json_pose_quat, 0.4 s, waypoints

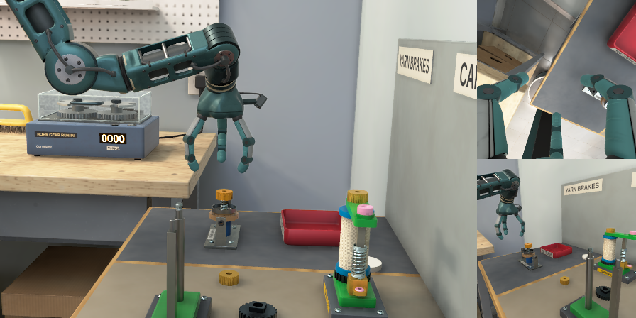R 517 -36 107, 0 1 -100, -40 -92 -1, 94, tips 0 -60 153, 46 26 153, -46 26 153. Camera 105 -1197 365, 36 91 -20, 93 -36 3
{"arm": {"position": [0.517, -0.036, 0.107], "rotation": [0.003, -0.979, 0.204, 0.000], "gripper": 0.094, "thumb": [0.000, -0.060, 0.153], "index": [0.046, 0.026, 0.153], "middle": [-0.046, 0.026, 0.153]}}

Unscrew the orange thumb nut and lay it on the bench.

{"arm": {"position": [0.508, -0.067, 0.118], "rotation": [0.000, -0.934, 0.357, 0.001], "gripper": 0.063, "thumb": [0.000, -0.047, 0.153], "index": [0.029, 0.017, 0.153], "middle": [-0.029, 0.017, 0.153]}}
